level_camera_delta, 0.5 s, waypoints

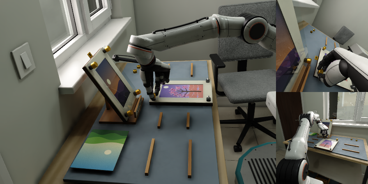R 3 565 1050, -1 100 -1, 37 2 93, 11, tips 17 52 175, 34 80 177, 9 87 177, -14 61 79, -31 59 72. Base. Camera 632, -5 47 88, 99 10 0

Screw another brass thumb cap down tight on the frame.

R503498499499501499507t500497500i501503501m500503500r499500500l501500500 B500500500
